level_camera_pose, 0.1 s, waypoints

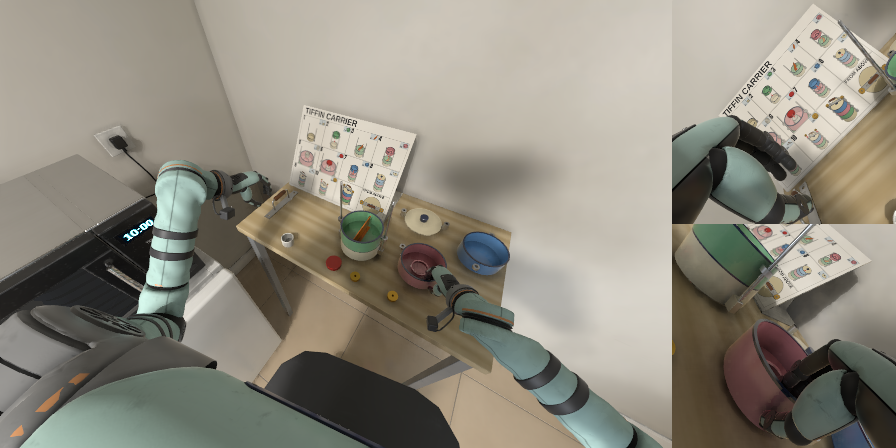R 244 557 273, -1 96 29, -4 -29 96, 7, tips 13 28 104, 18 48 105, 4 46 106. L -200 402 446, 16 95 26, -51 31 -81, 25, tips 13 -20 104, 17 -58 105, 3 -58 105. Base. Head 20 47. Camera 592, -1 75 66, 100 1 0
R561639318499596529496471596007t500500500i500500500m500500500 L450600361516595526449531419025t500500500i500500500m500500500 B500500500 E500500

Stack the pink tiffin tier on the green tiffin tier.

R561639318499596529496471596000t500503500i500495500m500499499 L450601362517595526448531420026t500501500 E495499
